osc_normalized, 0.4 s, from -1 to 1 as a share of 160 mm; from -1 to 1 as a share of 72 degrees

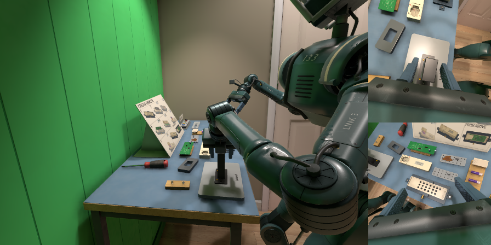R 343 -351 169, 55 39 -74, 58 -82 0, 110. L 369 60 96, 0 -57 -82, -100 -1 1, 51. Base. Camera 349 712 381, 22 -94 -25, -98 -21 -4

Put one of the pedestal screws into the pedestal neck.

[0.019, 0.060, -0.013, 0.000, 0.000, 0.014, -1.00, 0.001, 0.014, 0.036, 0.000, 0.000, 0.000, 0.08, 0.000, 0.000, 0.000]
